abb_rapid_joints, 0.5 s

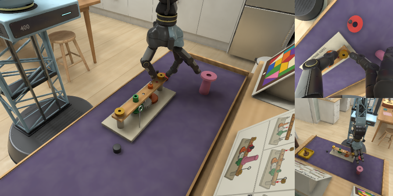R joints 6 37 15 106 -15 39 -25, 706 70 901, 1 0 -100, 73 68 1, 32, tips 0 -29 176, 30 122 160, 0 27 178, -30 124 157. Torso joints 491. Camera 934 -464 1277, -35 67 -65, 87 49 4
MoveAbsJ [5.5,36.6,15.3,105.8,-14.6,39.1,-24.8], vmax, fine, tool0;
g_MoveTo 32.3;
Set_thumb [0.0,-28.8,175.6];
Set_index [30.3,121.8,159.7];
Set_middle [0.0,26.8,177.7];
Set_ring [-30.3,124.0,157.0];
Set_torso [491.1];

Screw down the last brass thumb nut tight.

MoveAbsJ [5.5,36.6,15.2,105.8,-14.5,39.1,-24.7], vmax, fine, tool0;
g_MoveTo 26.9;
Set_thumb [0.0,-23.9,175.9];
Set_index [30.3,124.3,157.0];
Set_middle [0.0,26.6,177.8];
Set_ring [-30.3,124.5,157.3];
